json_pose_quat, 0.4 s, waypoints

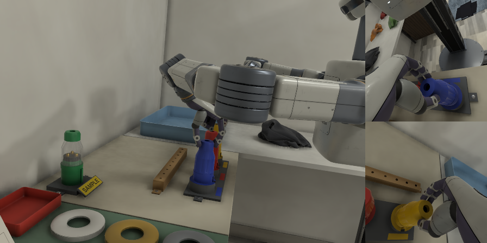R 448 -146 931, 0 1 -100, 93 -36 0, 34, tips 10 22 124, 24 71 125, 6 72 125, -10 43 56, -22 42 51. L 452 93 932, 0 0 -100, 90 44 0, 34, tips 22 -22 124, 23 -72 126, 5 -70 125, -10 -43 56, -22 -42 51. Camera 374 938 1171, 17 -96 -21, -98 -20 9
{"right": {"position": [0.448, -0.146, 0.931], "rotation": [0.004, -0.823, -0.568, -0.003], "gripper": 0.034, "thumb": [0.010, 0.022, 0.124], "index": [0.024, 0.071, 0.125], "middle": [0.006, 0.072, 0.125], "ring": [-0.010, 0.043, 0.056], "little": [-0.022, 0.042, 0.051]}, "left": {"position": [0.452, 0.093, 0.932], "rotation": [0.001, 0.531, 0.848, -0.001], "gripper": 0.034, "thumb": [0.022, -0.022, 0.124], "index": [0.023, -0.072, 0.126], "middle": [0.005, -0.070, 0.125], "ring": [-0.010, -0.043, 0.056], "little": [-0.022, -0.042, 0.051]}}

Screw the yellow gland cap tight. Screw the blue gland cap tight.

{"right": {"position": [0.448, -0.146, 0.932], "rotation": [-0.001, -0.856, -0.517, -0.001], "gripper": 0.019, "thumb": [0.022, 0.044, 0.117], "index": [0.022, 0.059, 0.122], "middle": [0.005, 0.060, 0.121], "ring": [-0.011, 0.043, 0.056], "little": [-0.021, 0.042, 0.051]}, "left": {"position": [0.452, 0.094, 0.932], "rotation": [-0.001, 0.584, 0.812, -0.001], "gripper": 0.019, "thumb": [0.011, -0.056, 0.111], "index": [0.022, -0.052, 0.120], "middle": [0.006, -0.054, 0.119], "little": [-0.021, -0.041, 0.052]}}
